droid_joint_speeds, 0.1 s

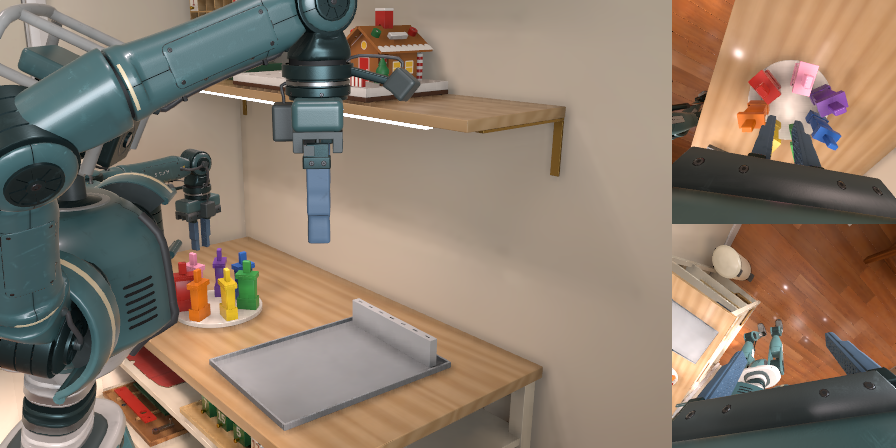R joints -16 145 44 78 -39 110 -153, 388 -284 540, 0 0 -100, 0 -100 0, 110. L joints 92 129 -89 83 -92 93 98, 67 713 185, 0 1 -100, 59 81 0, 24. Torso joints 469. Base. Camera 402 -987 737, 0 96 -28, 100 -1 -1

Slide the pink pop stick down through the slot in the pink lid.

[0.00, 0.03, 0.01, -0.08, 0.01, 0.05, -0.03, 0.00, 0.00, 0.12, 0.12, 0.99, 0.07, 0.12, 0.87, 0.78, -0.020, 0.000, 0.000, 0.00]
